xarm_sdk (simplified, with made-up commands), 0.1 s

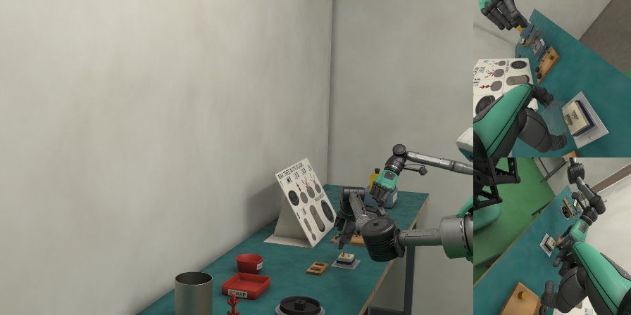R 503 -420 153, 30 8 -95, -11 99 5, 15, tips 17 26 106, 17 68 108, 7 43 74, -10 40 66, -22 39 59. L 563 -191 75, 30 4 -95, -12 99 0, 56, tips 15 -8 124, 24 -78 125, 7 -79 125, -10 -42 56, -22 -42 51. Base. Camera -75 1787 696, 46 -87 -16, -88 -47 1
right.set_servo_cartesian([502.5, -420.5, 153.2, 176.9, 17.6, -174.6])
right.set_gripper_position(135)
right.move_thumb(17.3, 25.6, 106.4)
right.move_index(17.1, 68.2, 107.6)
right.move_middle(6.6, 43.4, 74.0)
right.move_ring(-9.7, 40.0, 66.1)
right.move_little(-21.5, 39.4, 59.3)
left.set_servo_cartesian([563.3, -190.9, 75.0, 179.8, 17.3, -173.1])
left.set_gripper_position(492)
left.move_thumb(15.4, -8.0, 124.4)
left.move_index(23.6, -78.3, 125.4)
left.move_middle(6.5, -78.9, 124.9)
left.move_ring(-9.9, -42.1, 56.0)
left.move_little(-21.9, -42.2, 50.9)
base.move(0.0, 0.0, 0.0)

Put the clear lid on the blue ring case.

right.set_servo_cartesian([502.2, -420.5, 152.5, 176.9, 17.6, -174.6])
right.set_gripper_position(136)
right.move_thumb(17.3, 25.4, 106.4)
right.move_index(17.0, 68.3, 107.6)
right.move_middle(6.6, 43.4, 73.5)
right.move_ring(-9.7, 40.4, 65.8)
right.move_little(-21.4, 39.4, 59.4)
left.set_servo_cartesian([571.7, -190.8, 65.6, 179.9, 17.7, -173.5])
left.set_gripper_position(363)
left.move_thumb(16.2, -20.2, 123.7)
left.move_index(22.9, -72.1, 124.7)
left.move_middle(5.5, -74.0, 123.9)
left.move_ring(-10.0, -42.4, 55.9)
left.move_little(-21.5, -42.2, 50.8)
base.move(0.0, 0.1, 0.0)
